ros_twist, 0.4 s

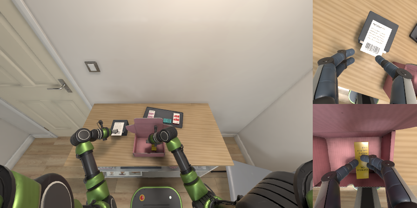R 436 6 86, 24 1 -97, 7 -100 0, 11, tips 0 -23 144, 12 -2 143, -12 11 146. L 477 319 133, 43 5 -90, 30 -95 9, 48, tips 0 33 145, 12 -32 147, -12 -32 147. Base. Camera 111 0 853, 67 -1 -74, -1 -100 0

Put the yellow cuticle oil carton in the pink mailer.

right_twist: {linear: {x: 0.008, y: -0.001, z: -0.081}, angular: {x: 0.00, y: 0.00, z: 0.00}}
right_gripper: {position: 0.000}
right_thumb: {thumb_x: 0.000, thumb_y: -0.001, thumb_z: 0.002}
right_index: {index_x: 0.000, index_y: 0.002, index_z: 0.001}
right_middle: {middle_x: 0.000, middle_y: 0.001, middle_z: 0.002}
left_twist: {linear: {x: 0.000, y: 0.000, z: 0.000}, angular: {x: 0.00, y: 0.00, z: 0.00}}
left_gripper: {position: 0.048}
left_thumb: {thumb_x: 0.000, thumb_y: 0.000, thumb_z: 0.000}
left_index: {index_x: 0.000, index_y: 0.000, index_z: 0.000}
left_middle: {middle_x: 0.000, middle_y: 0.000, middle_z: 0.000}
cmd_vel: {linear: {x: 0.000, y: 0.000}, angular: {z: 0.000}}
